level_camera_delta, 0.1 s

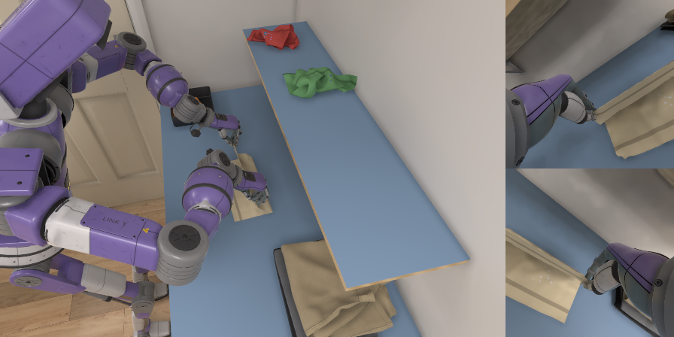R -25 840 599, -2 100 0, 96 2 26, 0, tips 15 41 124, 20 53 122, 4 50 122, -12 60 122. L -91 832 831, 15 99 4, -95 16 -26, 0, tips 15 -41 125, 21 -51 126, 3 -47 126, -13 -47 121. Base. Camera 1700, -2 76 65, 100 3 0

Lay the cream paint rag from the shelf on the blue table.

R486514495499500502500t504511496i500488494m500500500 L485515495501500496500t502483494i499510496m502505498r500499500 B500500500
